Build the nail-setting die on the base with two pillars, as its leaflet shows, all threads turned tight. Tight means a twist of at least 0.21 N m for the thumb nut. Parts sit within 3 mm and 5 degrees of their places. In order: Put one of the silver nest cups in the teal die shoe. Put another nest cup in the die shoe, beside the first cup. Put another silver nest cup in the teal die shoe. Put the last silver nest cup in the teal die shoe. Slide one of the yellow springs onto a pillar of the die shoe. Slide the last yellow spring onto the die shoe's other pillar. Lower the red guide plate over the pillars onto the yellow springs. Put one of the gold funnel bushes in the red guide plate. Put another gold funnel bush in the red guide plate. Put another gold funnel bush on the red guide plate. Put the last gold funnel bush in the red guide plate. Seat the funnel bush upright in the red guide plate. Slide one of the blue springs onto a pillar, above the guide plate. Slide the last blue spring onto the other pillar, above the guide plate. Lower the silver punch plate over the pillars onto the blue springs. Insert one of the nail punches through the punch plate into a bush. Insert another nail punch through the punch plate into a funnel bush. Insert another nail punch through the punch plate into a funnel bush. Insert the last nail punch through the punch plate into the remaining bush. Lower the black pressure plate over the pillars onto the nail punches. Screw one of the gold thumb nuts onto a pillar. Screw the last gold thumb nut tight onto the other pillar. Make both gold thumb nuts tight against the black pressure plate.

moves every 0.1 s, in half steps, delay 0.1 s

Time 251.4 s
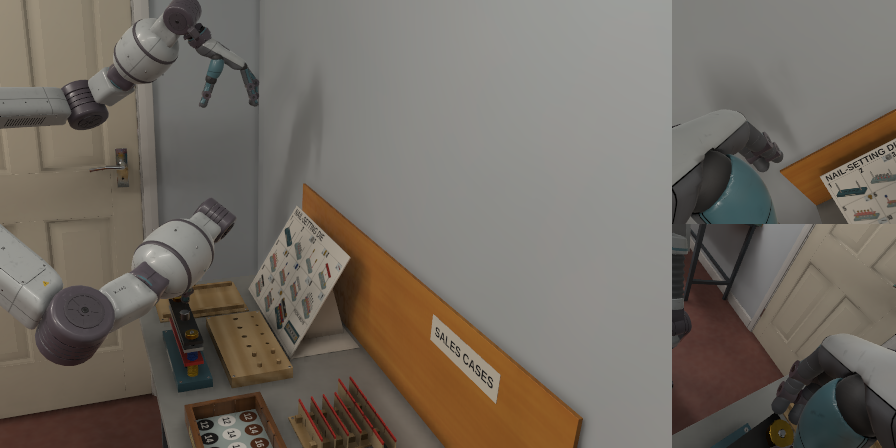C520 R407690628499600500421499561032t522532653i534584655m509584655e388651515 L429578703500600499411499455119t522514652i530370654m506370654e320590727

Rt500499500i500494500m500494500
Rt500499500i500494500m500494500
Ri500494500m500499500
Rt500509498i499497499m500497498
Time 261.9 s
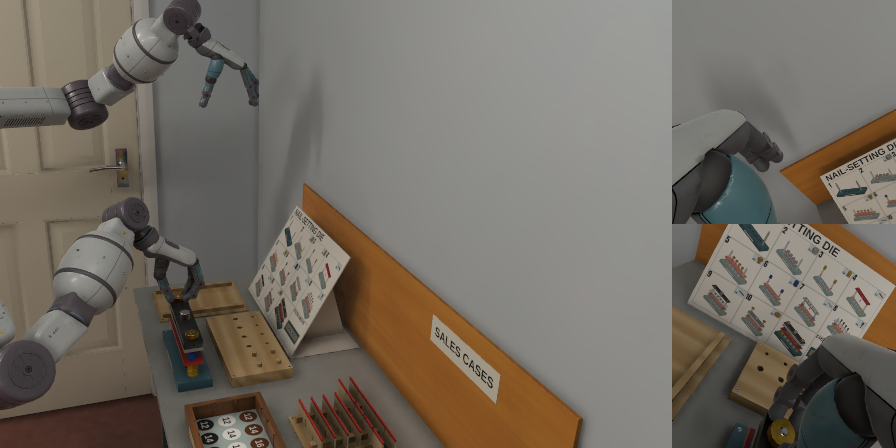C520 R407690628498600501597502522016t512539652i535575654m508575653e357680517 L429577703500600499411499455119t522514652i530370654m506370654e320590727

R498500504496546498500t517531489i496483494m500491496
R499498506497524500500
Rt520531489i496481493
R499500506
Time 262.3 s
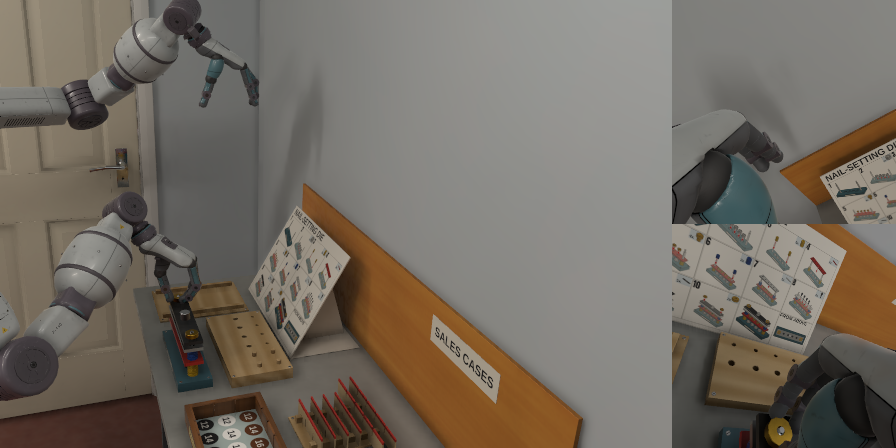C520 R407690627499600500600501494014t511540651i534576654m508573652e353684528 L429577703500600499411499455119t522514652i530370654m506370654e320589727

hold
Rt516527491i497483494m500494497
Rt507511498i499493498m500498499
Rt499500500i500499500m500501500
R499500508t500499500i500501500
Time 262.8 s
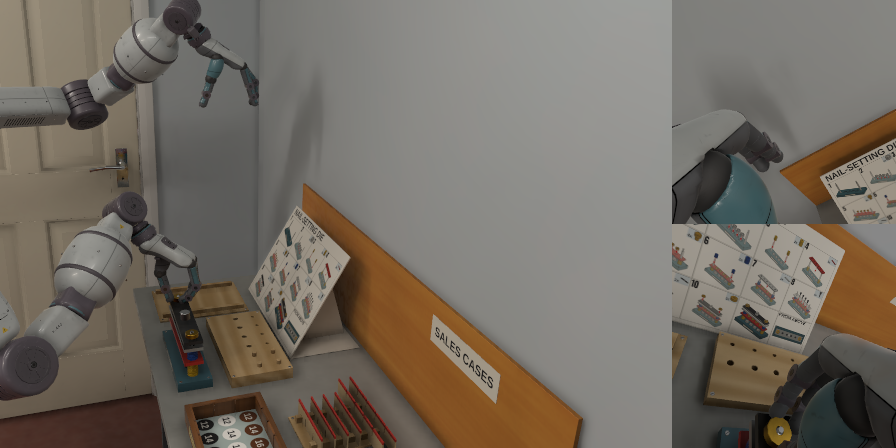C520 R407690627499600499600501494015t512539651i534577655m508572652e353684529 L429577703500600499411499455119t522514652i530370654m506370654e320589727

Rm500501500
Rt502500500i500501500m500501500
Rt502499500i500502500m500502500
Rt504494500i499506500m500507500
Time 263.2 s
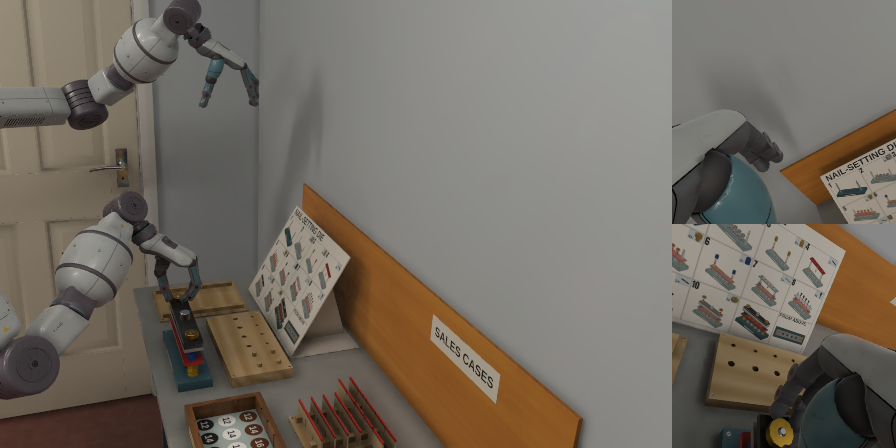C520 R407690628499600499600501494020t511536652i534578655m508575652e353684529 L429578703500600499411499455119t522514652i530370654m506370654e320590727

Rt508492501i499508500m500512501
Rt508493501m501512502
Rt506498501i500503500m501505502
Rm500500501
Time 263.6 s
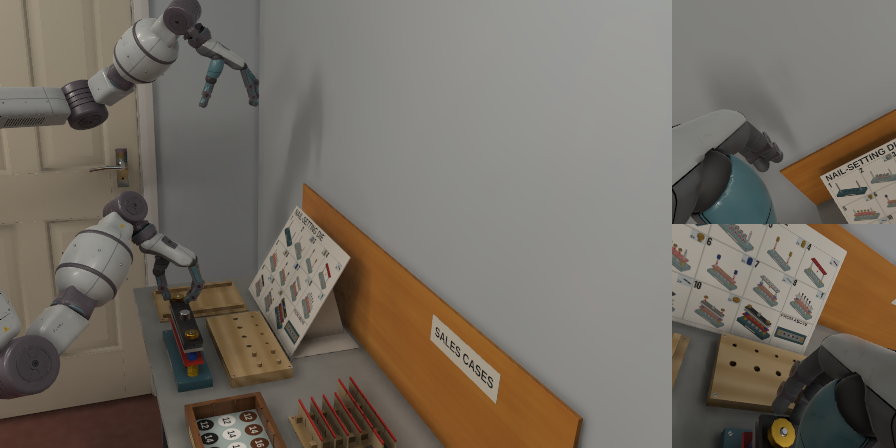C520 R407690628499600499600501494036t518529652i534585655m509586653e353684529 L429578703500600499411499455119t522514652i530370654m506370654e320590727

hold
Rm500499500
R500498500
R500490500t501500500
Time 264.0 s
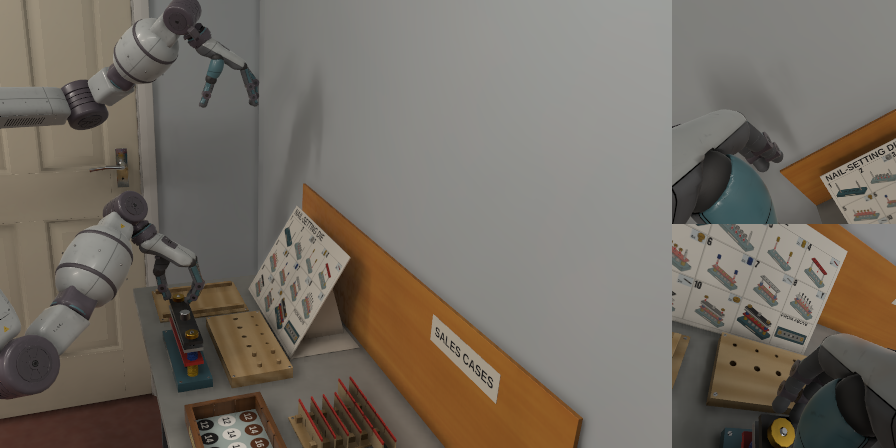C520 R407690628499600499600501494036t521529653i534586655m509587654e353684529 L429578703500600499411499455119t522514652i530370654m506370654e320590727

R500480500
R504472495500496500500
R508472487500492500500
R516476461500476500500e523482439
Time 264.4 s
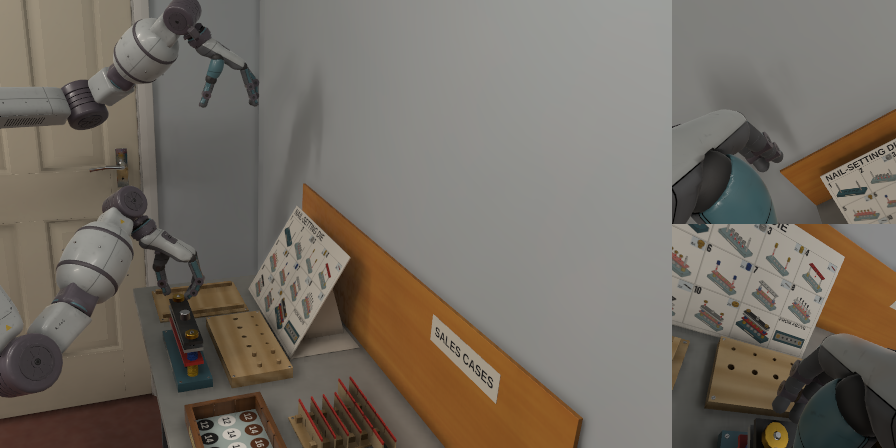C520 R407686628499600499600501496036t521529653i534586655m509586654e354683530 L429578703500600499411499455119t522514652i530370654m506370654e320589727

R527482434500458500500e525470391
R536486413500438500500e523454348
R538488406501426502500e518438330
R537492407501420502500e514422325
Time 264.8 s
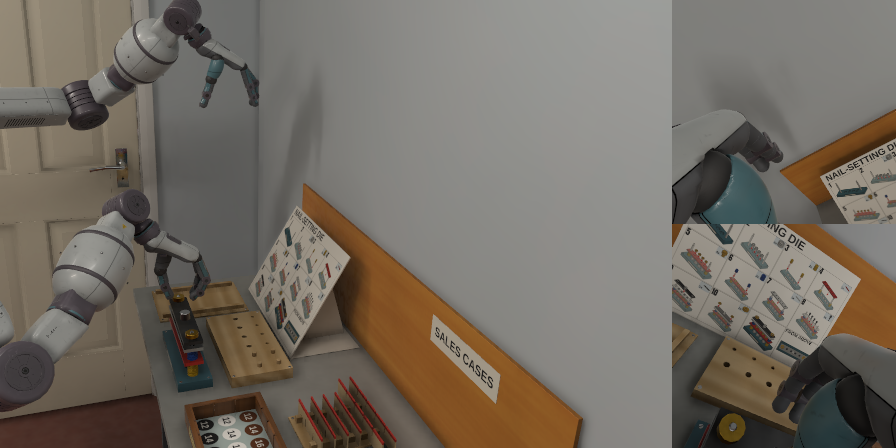C520 R413683615500600498596501528036t521529653i534586655m509586654e359678512 L429578703500600499411499455119t522514652i530370654m506370654e320590727

R533498409501420502500e510408333
R535502411501420502500
R538504409502422503500
R535508415504436502500
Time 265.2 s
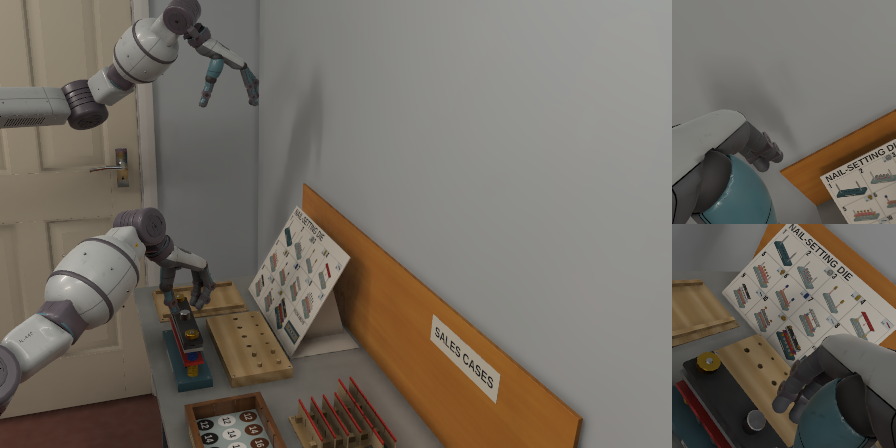C520 R420682597500600498567502574036t521529653i534586655m509586654e362660480 L429577703500600499411500455119t522514652i530370654m506370654e320590727

R532510428504452502500
R521518450501468502500
R513524471501482502500
R505528489501492502500
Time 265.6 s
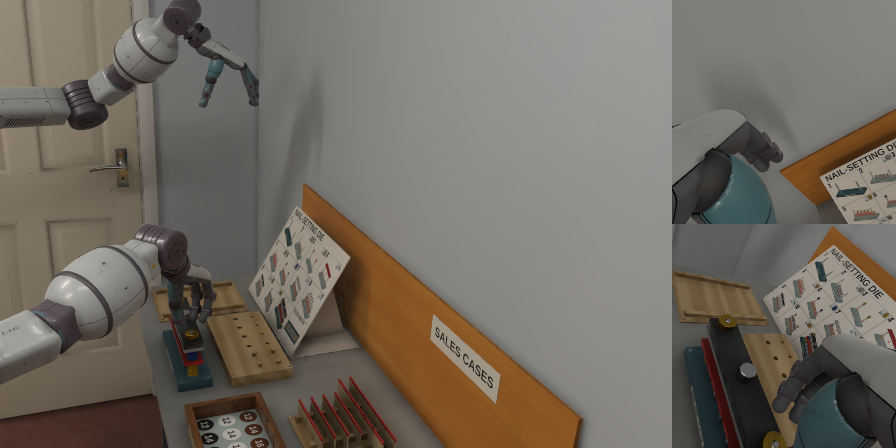C520 R425685584500600499541501591036t521529653i534586655m509586654e362645463 L429577703500600499411499455119t522514652i530370654m506370654e320590727

R502524496
R500514500
hold
R499502498
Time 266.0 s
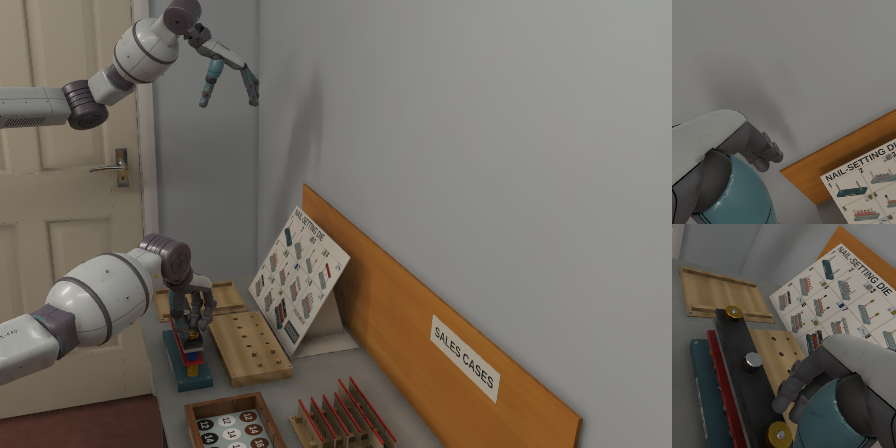C520 R425689583499600500539501592036t521529653i534586655m509586654e361645462 L429578703500600499411499455119t522514652i530370654m506370654e320590727

hold
hold
R500502500
R500506500t500501500i500498500m500499500
R500508500t500504500i500495500m500495500
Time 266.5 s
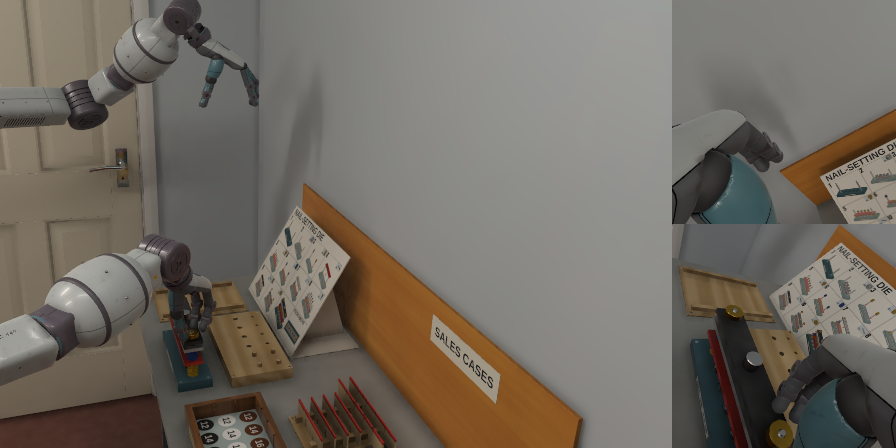C520 R425689583499600500540501592036t521529653i534586655m509586654e361645462 L429578703500600499411499455119t522514652i530370654m506370654e320590727

Ri500495500
Rt500504500i500494500m500495500
Rt500503500i500494500m500495500
Rt500503500i500494500m500495500
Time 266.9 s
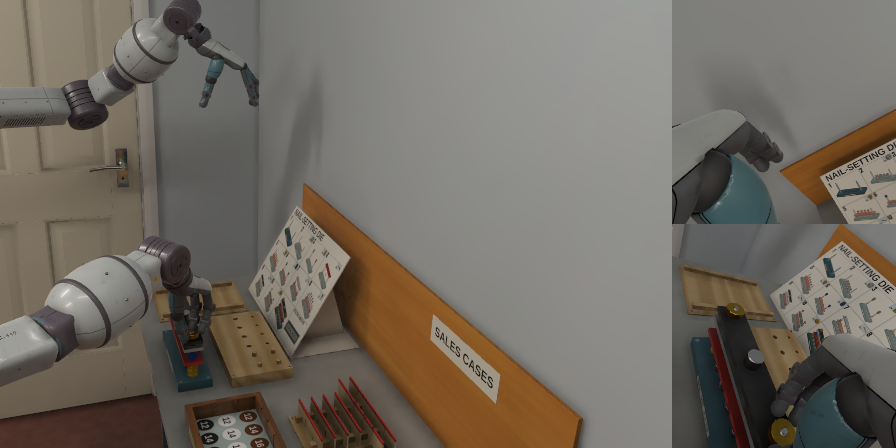C520 R425690583499600500540501592027t522533653i534581655m509581654e360645462 L429578703500600499411499455119t522514652i530370654m506370654e320590727

Rt500498500i500494500m500495500
Rt500506499i499497499m500498499
R500502500500502500500t501519495i498492497m499493496
R500502500500516500500t503531490i498487495m499488494
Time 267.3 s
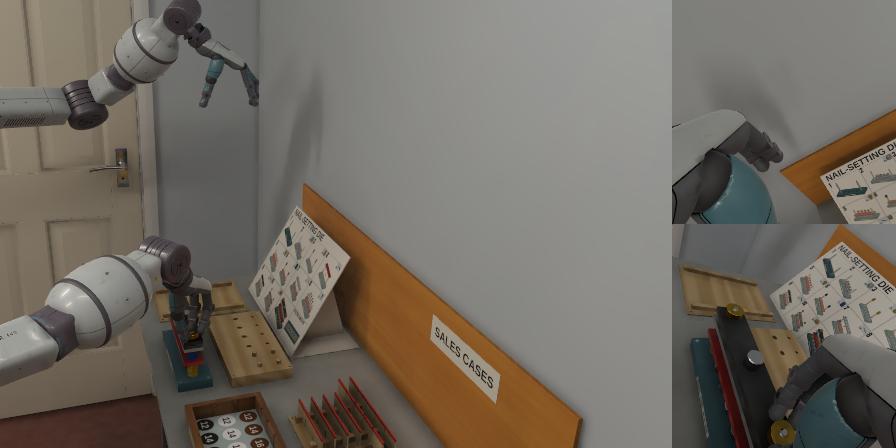C520 R425690583499600500540501592023t522534653i534576655m509578655e360645462 L429578703500600499411499455119t522514652i530370654m506370654e320590727

R502500499500534500500t503533488i498485494m499486494
R502500499499558498500t503533488i497484494m499485494e471542514
R501500502499576498500
R503498500499584498500t507531489
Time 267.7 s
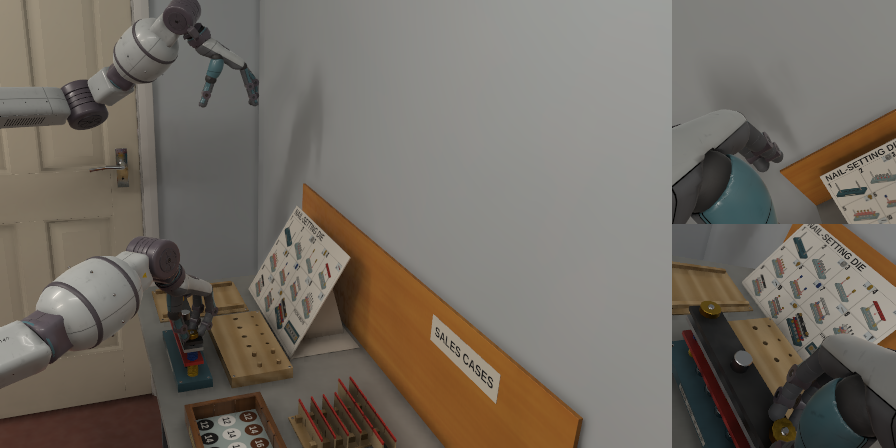C520 R425690583499600500564501577018t518537652i534575654m508577654e357649463 L429577703500600499411499455119t522514652i530370654m506370654e320590727

R503498500499586498500
R504500499499588498500
R502500499499588498500t515531489
R498500501497586500500
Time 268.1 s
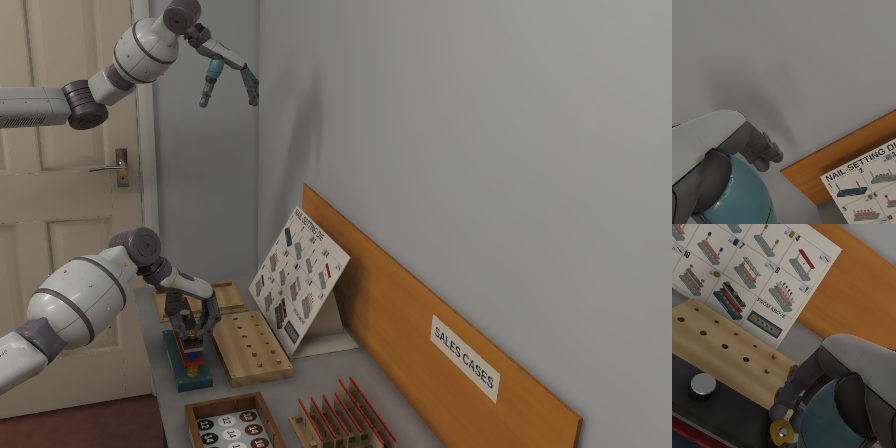C520 R426690583499600501596501528016t512538652i534575654m508573653e351664474 L429577703500600499411499455119t522514652i530370654m506370654e320590727

R498500504497584500500t518531489i497482493m500492496
R497498510497570500500
R498498511497552500500t512528490i497483494m500496498
R498500511497528500500
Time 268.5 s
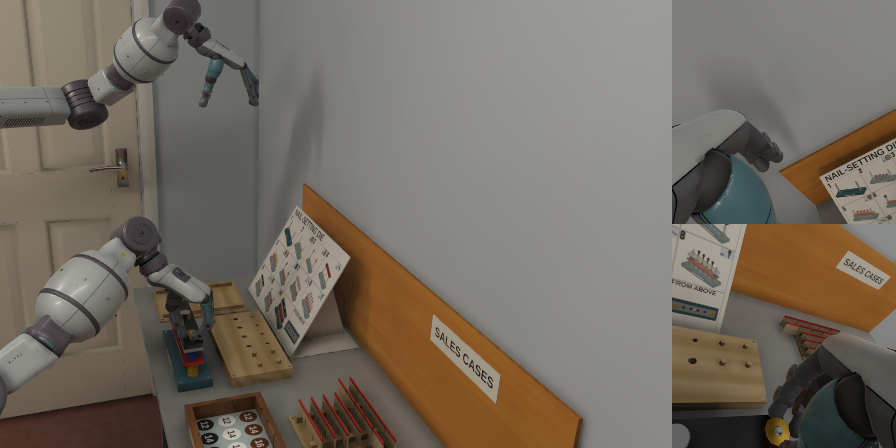C520 R425690582499600500597501477011t512541651i536576655m508569651e348677493 L429577703500600499411499455119t522514652i530370654m506370654e320590727

hold
R501502509t514523493m500491496
Rm500492496
hold
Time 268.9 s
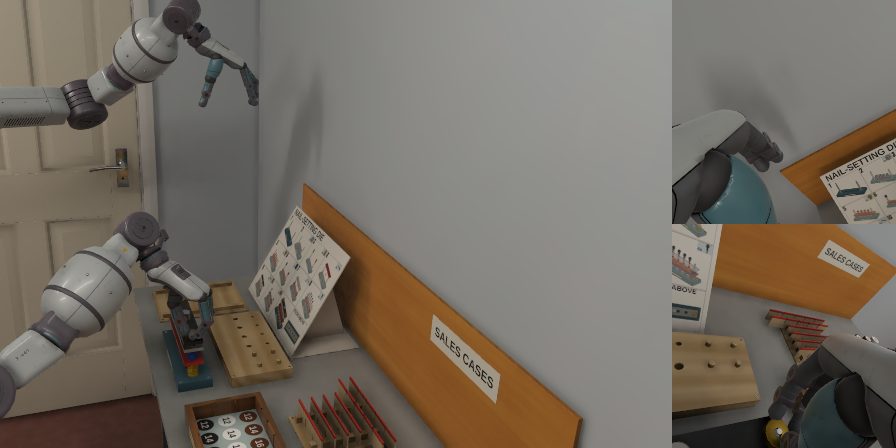C520 R425689582500600499595500468003t512550648i535576655m508570652e348679499 L429577703500600499411499455119t522514652i530370654m506370654e320589727

Rt512514496i496485495m500494497
R501508509500498500500t510501500i498495497m501503499
Rt507486504i500506499m501512502
Rt506481505i500510500m501516503
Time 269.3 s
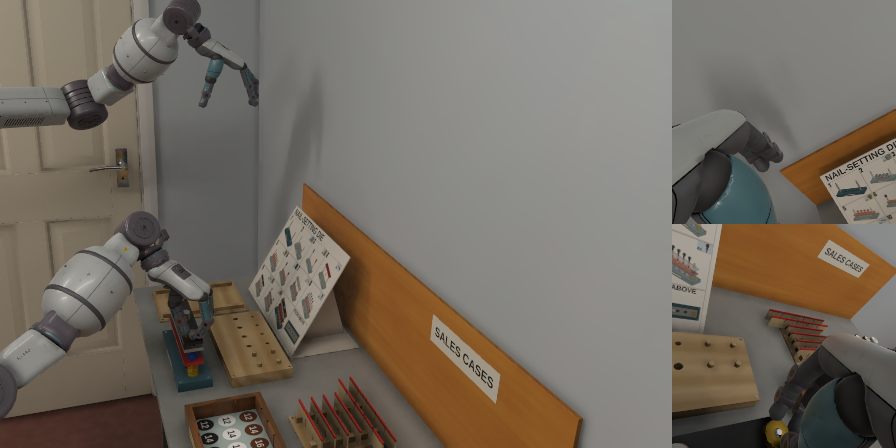C520 R425689582499600499595500468004t511549648i534576654m508572651e349679499 L429577703500600499411499455119t522514652i530370654m506370654e320590727

Rt508478505i500511501
R497510507t510477505i499506501
Rt513478504
Rt506494501
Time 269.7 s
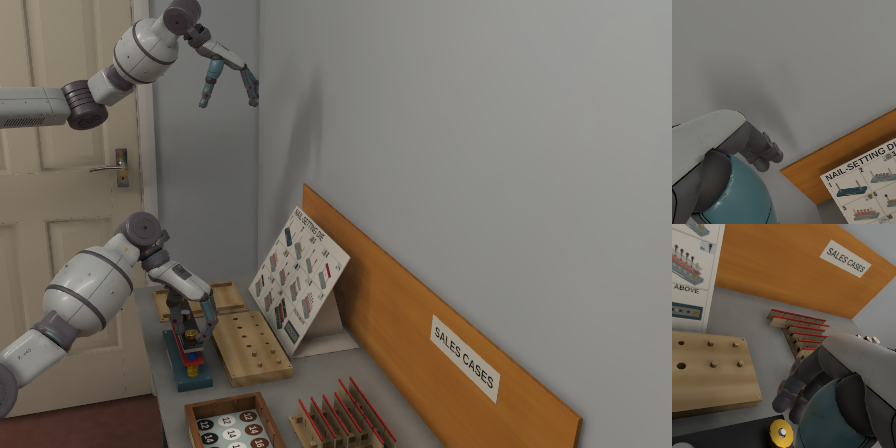C520 R425690583499600499595500468039t520527653i534587655m509586655e349679499 L429578704500600499411499455119t522514652i530370654m506370654e320590727

Rt500504500i500499500
Rt497507500
R500494500
R500482500
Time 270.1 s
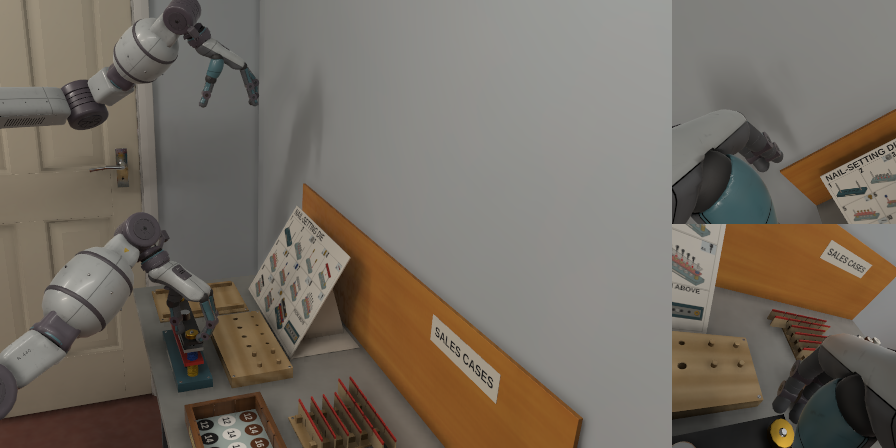C520 R425690583499600499595500469038t522528654i533586655m509586655e348679499 L429577703500600499411499455119t522514652i530370654m506370654e320590727

R500460500500494500500t499498500i500504500m500503500e521486495
R499436496500484500500t499494500i500507500m500507500
R501420487500474500500t499490500i500510500m500510500
R499422478501468502500t500489500i500511500m500511500
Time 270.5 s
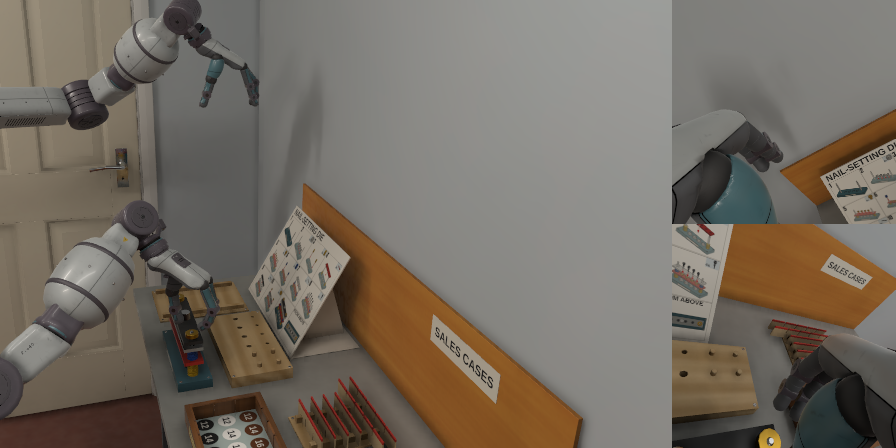C520 R425681583500600499597500475045t521525654i533591655m509591655e352677498 L429577703500600499411499455119t522514652i530370654m506370654e320589727

R501430470501464502500t500489500i500511500m500511500
R500438463500464500500t500490500i500509500m500509500
R501448457500464500500
R501454453501464502500
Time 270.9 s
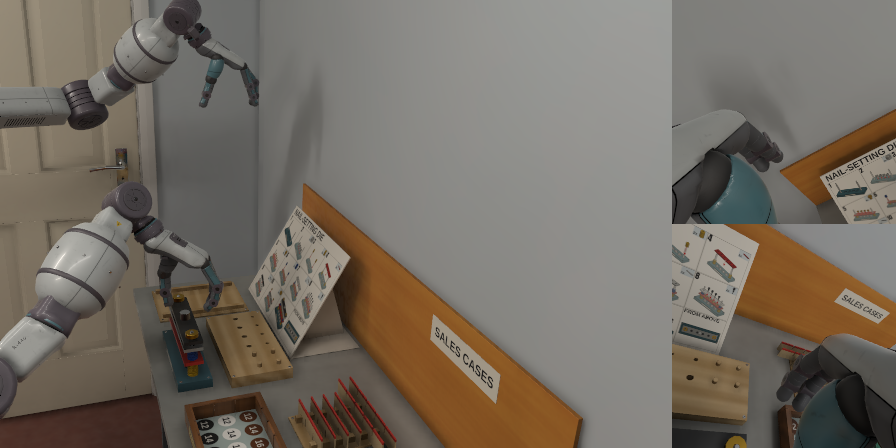C520 R425667577500600499600500500071t521512654i534604655m509604655e356670489 L429578703500600499411499455119t522514652i530370654m506370654e320590727

R501460443501464502500
R500466436500464500500
R501476433500466500500
R500484436501472502500
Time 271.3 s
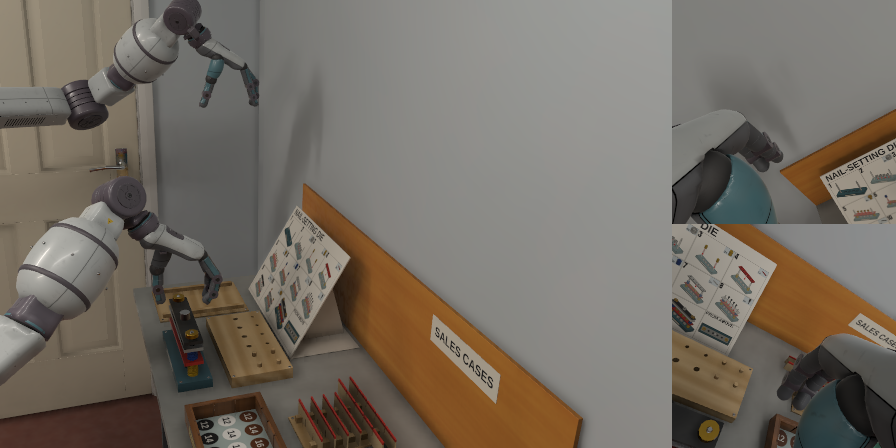C520 R425659565500600499597500525075t521510654i534605655m509605655e353662473 L429578703500600499411499455119t522514652i530370654m506370654e320590727

R501494447501480502500
R502502464500488500500
R500506483
hold
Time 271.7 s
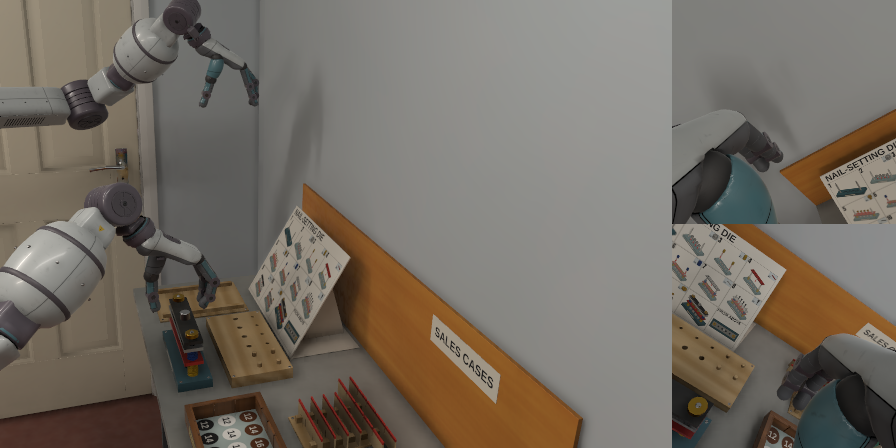C520 R426658556500600500593500537075t521510654i534605655m509605655e347656461 L429578703500600499411499455119t522514652i530370654m506370654e320590727

R500502500
hold
hold
hold
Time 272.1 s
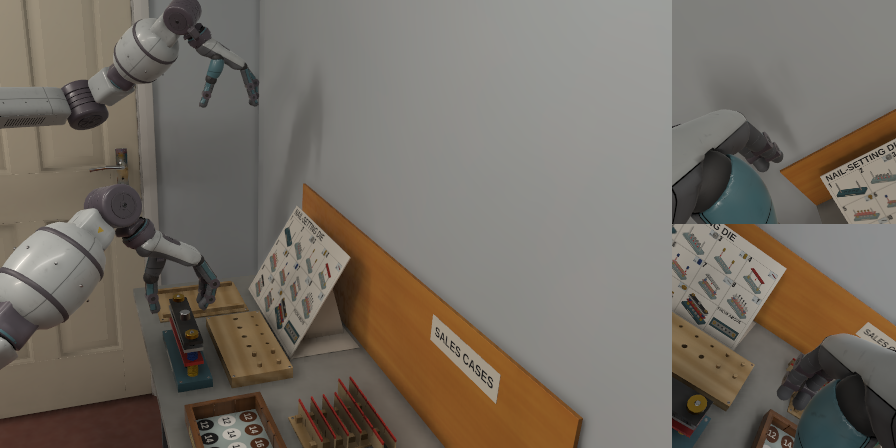C520 R426658556500600500593500537075t521510654i534605655m509605655e346656460 L429578703500600499411499455119t522514652i530370654m506370654e320590727

hold
hold
hold
hold
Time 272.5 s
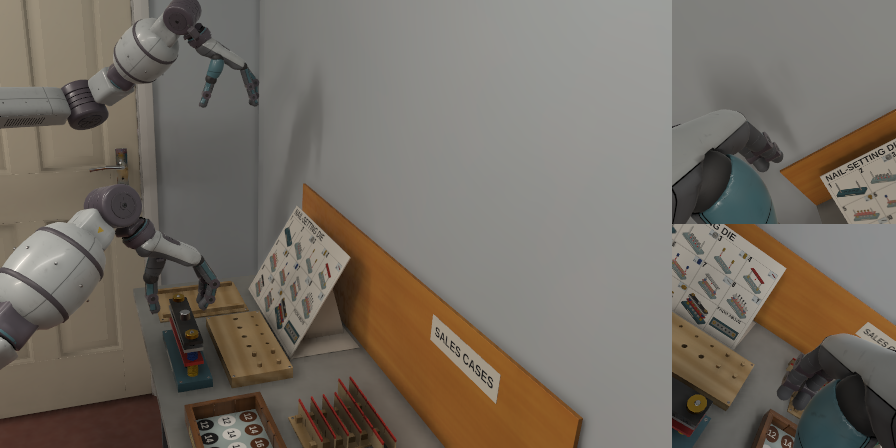C520 R426658555500600500593501537075t521510654i534605655m509605655e346656460 L429578703500600499411499455119t522514652i530370654m506370654e320590727

done
